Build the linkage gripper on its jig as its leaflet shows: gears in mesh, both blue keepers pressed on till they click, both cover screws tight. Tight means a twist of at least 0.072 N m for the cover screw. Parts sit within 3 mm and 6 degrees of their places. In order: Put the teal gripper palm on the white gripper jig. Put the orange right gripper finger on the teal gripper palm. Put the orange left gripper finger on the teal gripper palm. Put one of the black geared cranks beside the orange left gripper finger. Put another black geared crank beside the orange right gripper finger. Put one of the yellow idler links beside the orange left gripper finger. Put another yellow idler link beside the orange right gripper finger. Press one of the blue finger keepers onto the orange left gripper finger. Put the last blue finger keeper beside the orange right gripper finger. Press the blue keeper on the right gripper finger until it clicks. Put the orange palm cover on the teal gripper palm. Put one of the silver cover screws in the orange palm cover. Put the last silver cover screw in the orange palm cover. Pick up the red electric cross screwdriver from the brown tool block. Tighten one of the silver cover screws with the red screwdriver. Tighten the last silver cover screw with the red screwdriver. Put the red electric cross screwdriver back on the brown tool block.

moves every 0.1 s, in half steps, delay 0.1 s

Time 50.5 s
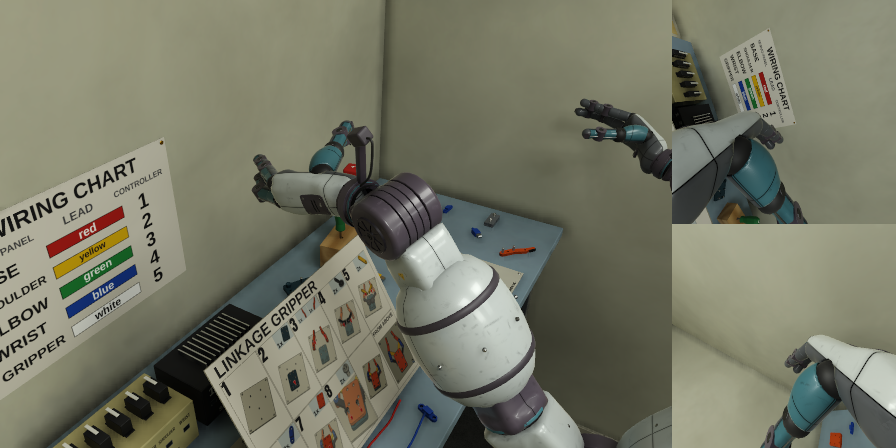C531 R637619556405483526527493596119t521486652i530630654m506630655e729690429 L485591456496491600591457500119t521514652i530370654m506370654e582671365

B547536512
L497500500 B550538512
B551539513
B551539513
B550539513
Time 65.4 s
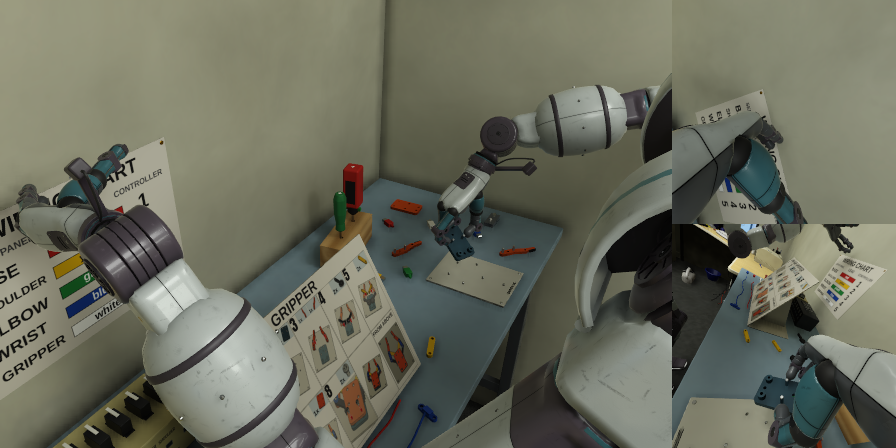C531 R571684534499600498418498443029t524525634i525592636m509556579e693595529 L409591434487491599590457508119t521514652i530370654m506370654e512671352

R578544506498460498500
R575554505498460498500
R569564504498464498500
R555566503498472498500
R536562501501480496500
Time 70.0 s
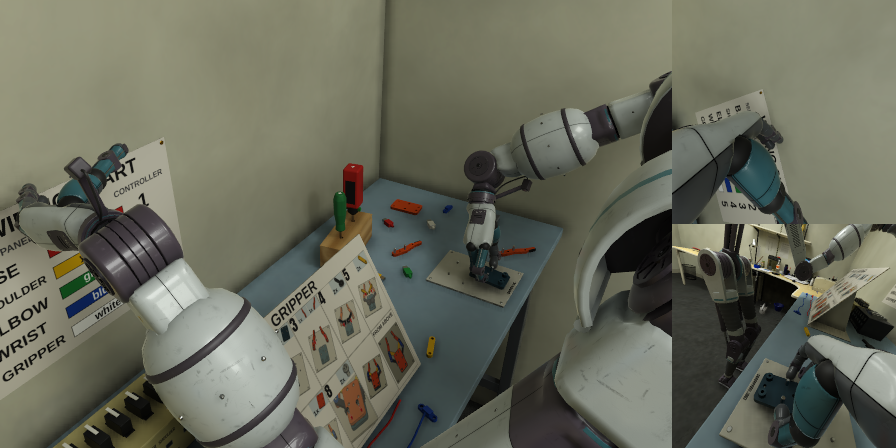C531 R592708535522596483447497415029t524525634i525592636m509556579e677599536 L409591434487491599590458508119t521514652i530370654m506370654e512671353

R498502500497500495500
R500502500498500498500
hold
hold
hold
hold
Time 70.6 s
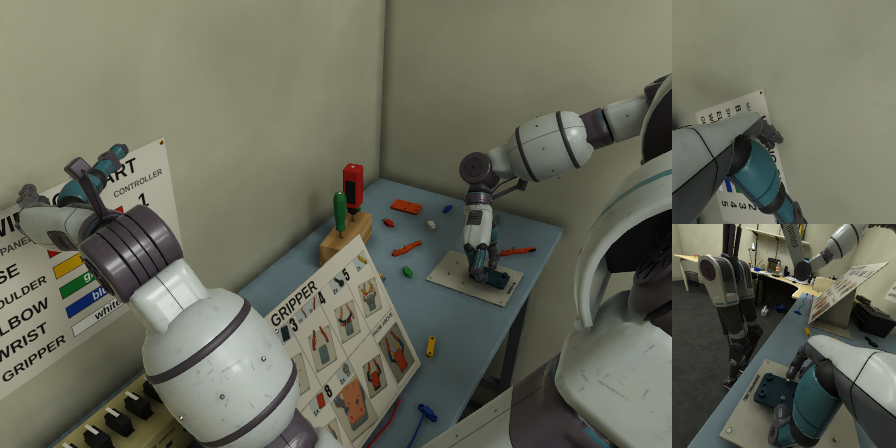C531 R591708534525595481447497415029t524525634i525592636m509556579e675602536 L409591434487491599590458508119t521514652i530370654m506370654e512671353

R500502500497500495500
R502502498496500491500
R502504498496500491500
R502504500497500493500
R502502500
hold
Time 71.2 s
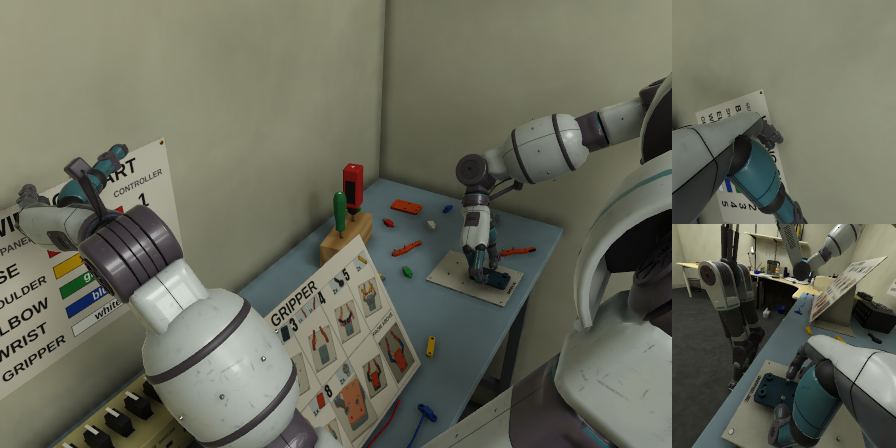C531 R592709534530593478447497415029t524525634i525592636m509556579e673604536 L409591434487491599590457508119t521514652i530370654m506370654e512671353

hold
Rt501506499i501492497
hold
hold
hold
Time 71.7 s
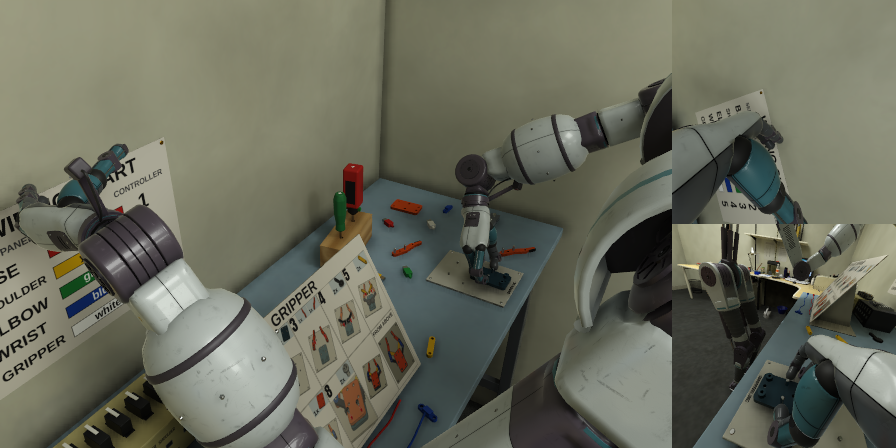C531 R592709534531593478447497415029t525524634i525591636m509556579e673604536 L409591434487491599590457508119t521514652i530370654m506370654e512671353

R500500500502502500500
R500502500
R502504500
R502506500
R500506500
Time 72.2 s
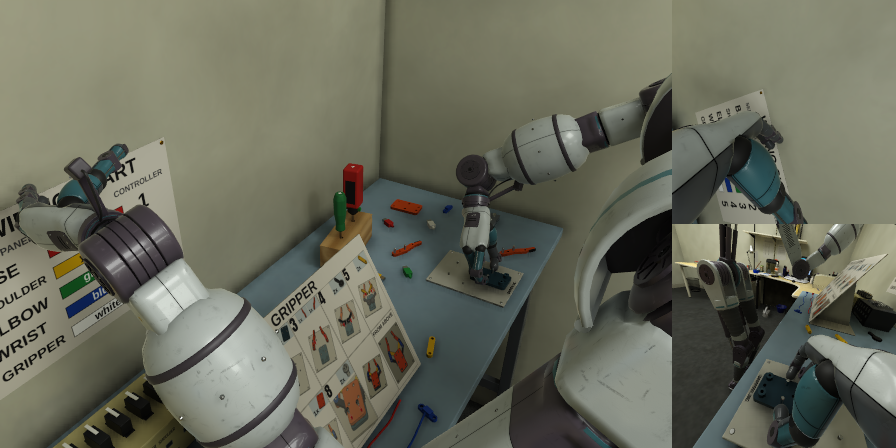C531 R592709534530593478446498416029t525524634i525591635m509556579e673604536 L409591434487491599590458508119t521514652i530370654m506370654e512671353

hold
hold
hold
R502504498
R502506498
hold
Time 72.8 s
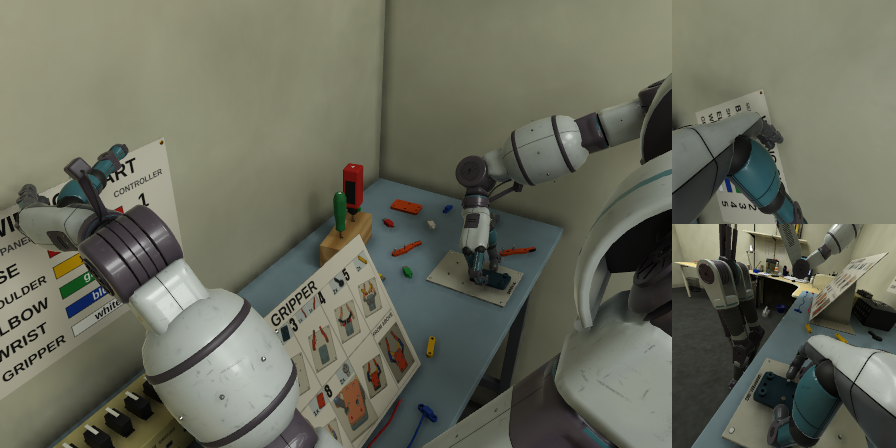C531 R592710534530593479446498416029t525524634i525591635m509556579e673604536 L409591434487491599590457508119t521514652i530370654m506370654e512671353

R500506500t499507498
R500504500
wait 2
R500502500
R500500500498498500500
R500500500500496500500
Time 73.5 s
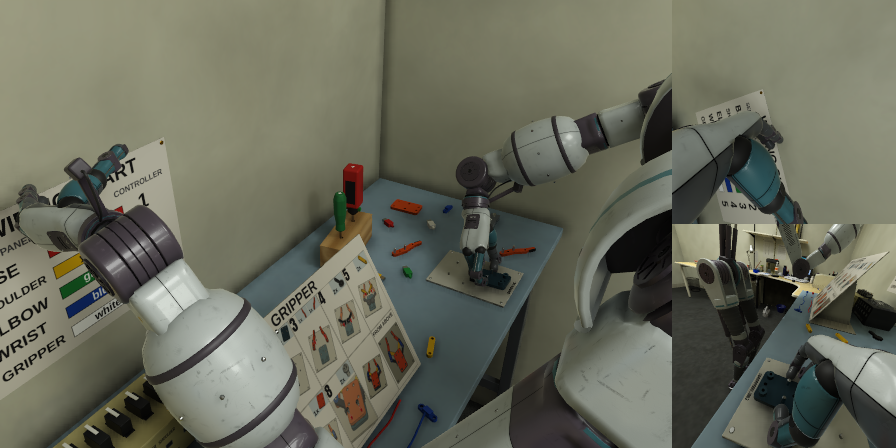C531 R592710534530593478446498416029t525524634i525591635m509556579e673604536 L409591434487491599590457508119t521514652i530370654m506370654e512671353

R500500500500494500500
hold
hold
hold
hold
R500502500
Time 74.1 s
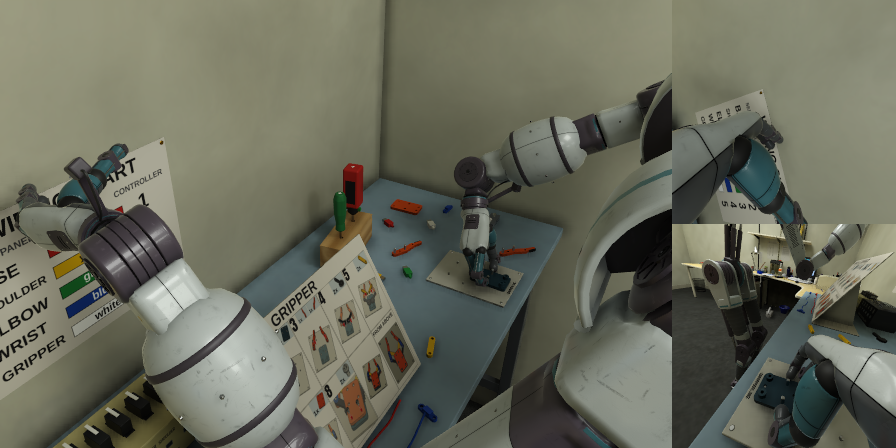C531 R592710534531593479449498414029t524524634i525591635m509556579e672605536 L409591434487491599590458508119t521514652i530370654m506370654e512671353

hold
R500502500
hold
hold
R500498500t500503499i501496499
Rt501500500i500499500
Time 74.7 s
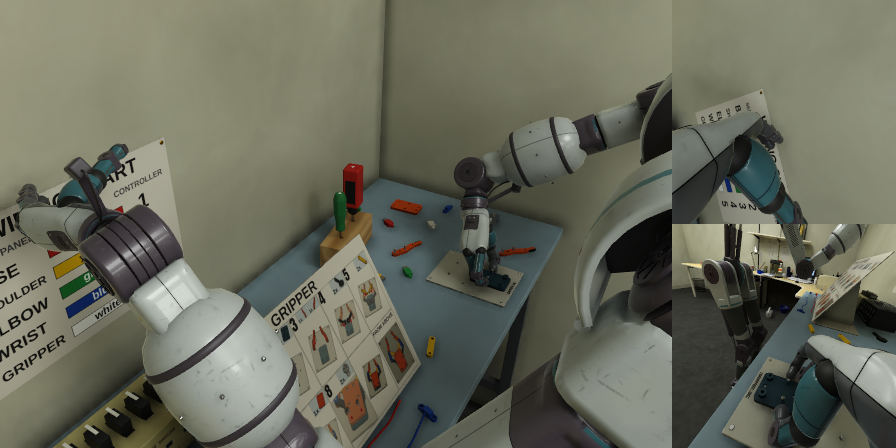C531 R592711534531593479449498414029t524524634i525591635m509556579e672605536 L409591434487491599590458508119t521514652i530370654m506370654e512671353

R500494500t500499501i500501500
R500494500t499499502
R500492500t497498504i500502501
R500490498t497497505i498504506m500499506
R500488500t498498503m500498509
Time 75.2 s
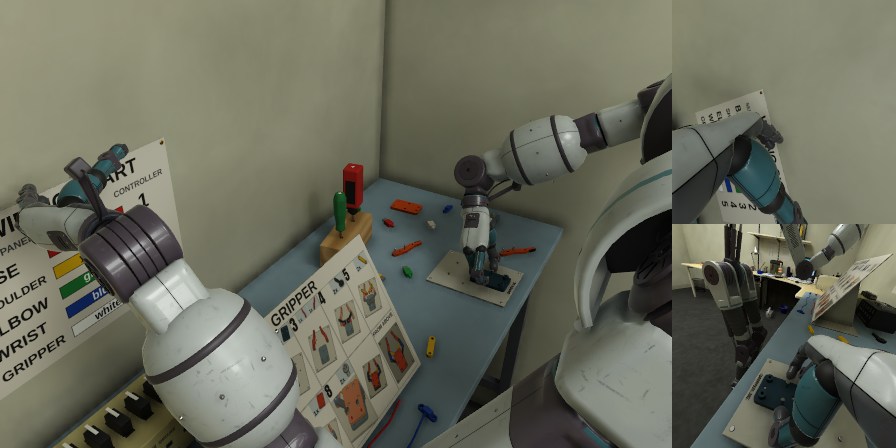C531 R592709534531593479449498414032t523522637i525593636m509556579e673605536 L409591434487491599590457508119t521514652i530370654m506370654e512671353

R500486500m500498509
R500480500t500499500m500500507
R500476500m500500505
R500482500t501499500
R500492500m500500502
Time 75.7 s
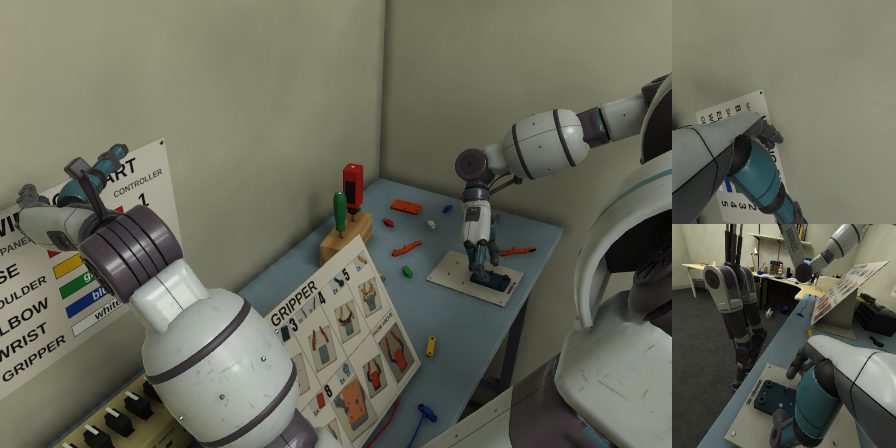C531 R592705534531593479449498414035t522520640i523596641m509554591e674602536 L409591434487491599590458508119t521514652i530370654m506370654e512671353

hold
hold
hold
Re495488505
hold
Re490482508
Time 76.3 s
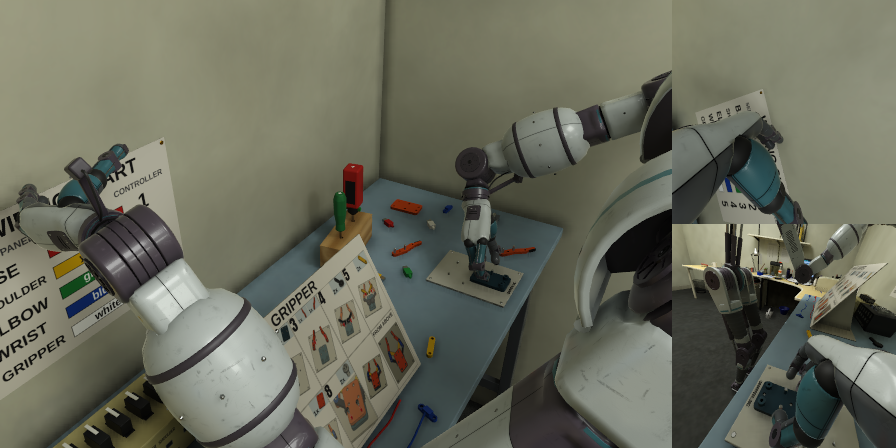C531 R592704534531593479449498414035t523520640i523596641m509554593e674601537 L409591434487491599590458508119t521514652i530370654m506370654e512671353

Re490480508
Re490478508
Re493482507
Re493482507
R500500502e493482507
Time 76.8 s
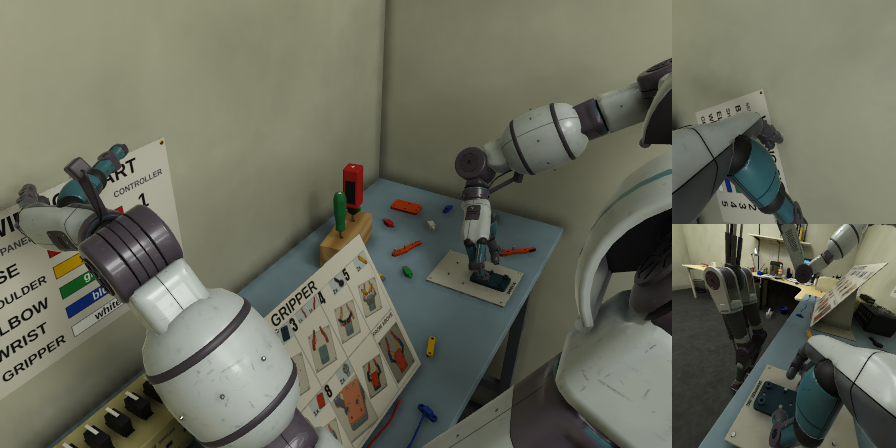C531 R592704534531593479449498414035t523520640i523596641m509554593e672596539 L409591434487491599590457508119t521514652i530370654m506370654e512671353

Re491482506
hold
Re491484506
hold
Re491480506
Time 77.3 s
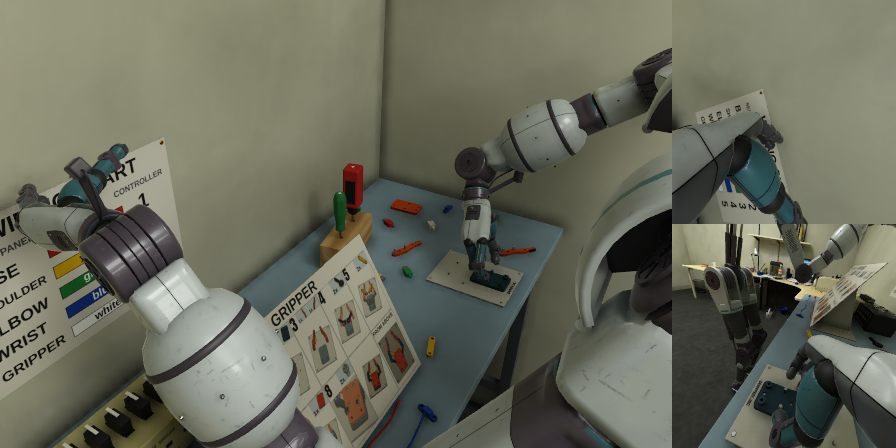C531 R592705534531593479449498414035t523520640i523596641m509554593e669593540 L409591434487491599590457508119t521514652i530370654m506370654e512671353

R500496500e491480506
Re489480506
Re489484506
hold
Re489484506
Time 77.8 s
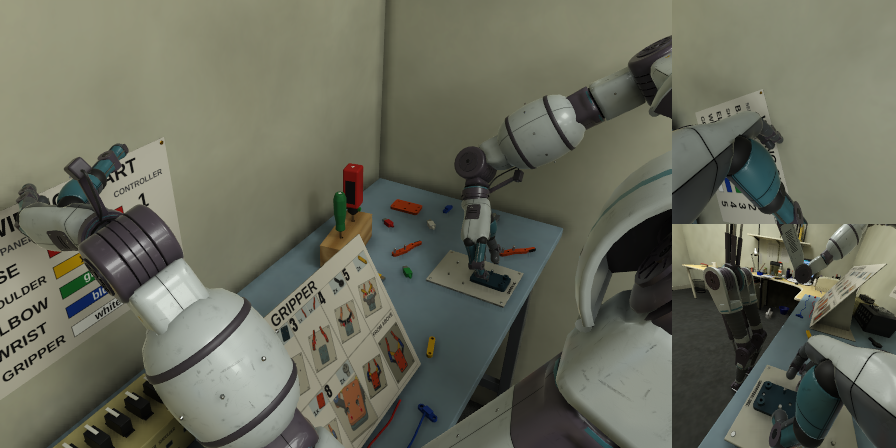C531 R592704534531593479449497414035t523520640i523596641m509554593e667588542 L409591434487491599590458508119t521514652i530370654m506370654e512671353

Re486480507
R497498504
R500500502e487484505
Re489486504
hold
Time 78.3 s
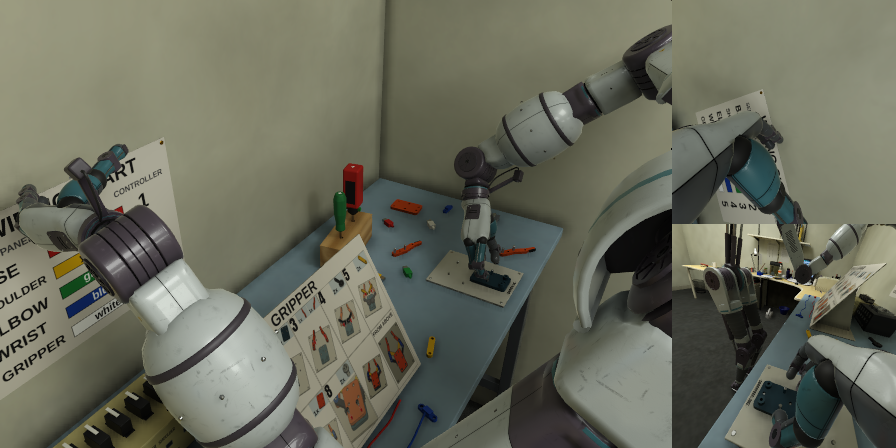C531 R592704534531593478448497414035t523520640i523596641m509554593e664584543 L409591434487491599590458508119t521514652i530370654m506370654e512671353

hold
hold
hold
R498484500502502498500t501502498i501499498
R492470498505504497500t501505494i501496494
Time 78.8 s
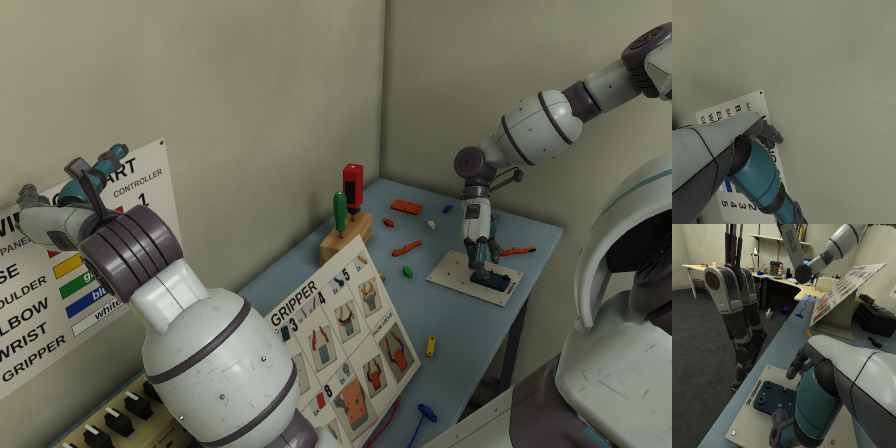C531 R592704534531593479448497414035t523520640i523596641m509554593e663583543 L409591434487491599590457508119t521514652i530370654m506370654e512671353

R480464500509510494500t501508494i502493494
R467470499515518489500t500510496i501491496
R456478497519524486500t500509498i501491499
R447484497521530486500i500495500
R447490499518534489500t500495502i500499500
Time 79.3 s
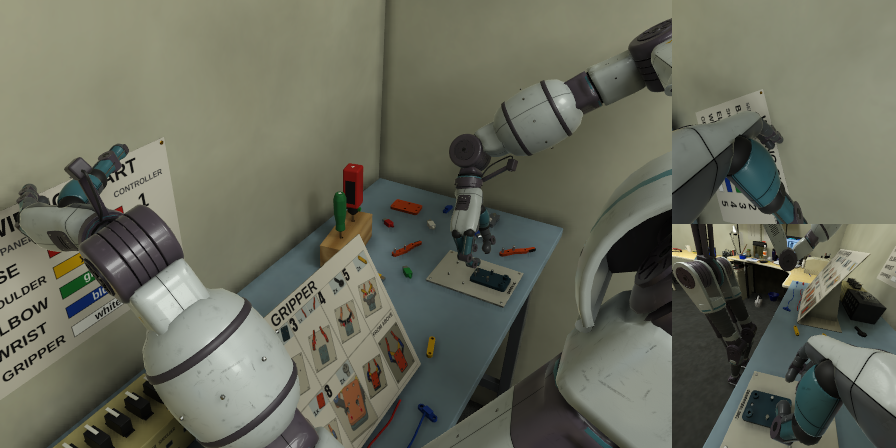C531 R585697534537592485438512423017t524532633i525585635m509554593e665580543 L409591434487491599590458508119t521514652i530370654m506370654e512671353

R449492500517536495500t501497500i501496499m500500498
R451496502515536499500t500498500i500499500m500500501e498488502
R452496504514538501500t500505499m500500501
R453498509512540502500t500502499i500499500m500500501
R455498509510540502500t501504499i501496499m500500497
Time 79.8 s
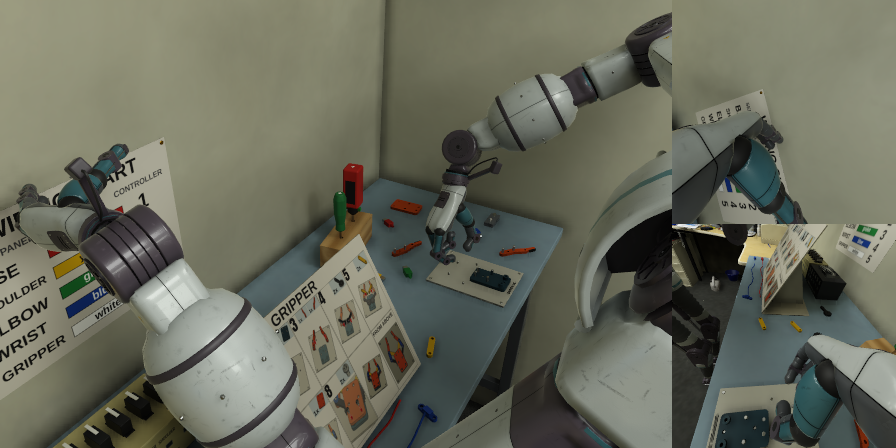C531 R572695535536592486417525449017t524532633i526583635m509554593e663578544 L409591434487491599590457508119t521514652i530370654m506370654e512671353

R458498514507540506500t500501500i500501500m500500499
R462498517507538507500t500501500i500499500
R467500520507540507500i500502501m500500502
R469500522505540507500
R470498527504540509500i500502500e509494498
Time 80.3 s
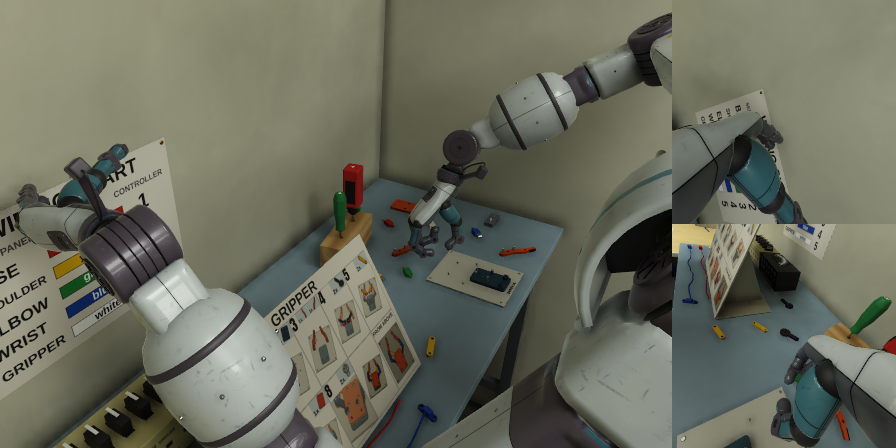C531 R561695538527594480404524483014t524534633i526581635m509554592e664578544 L409591434487491599590457508119t521514652i530370654m506370654e512671353

R474498529504540511500e509492498
R477500532502540511500
R481502535502538511500
R482502537502538513500e520510494
R486502540502538513500e522512492
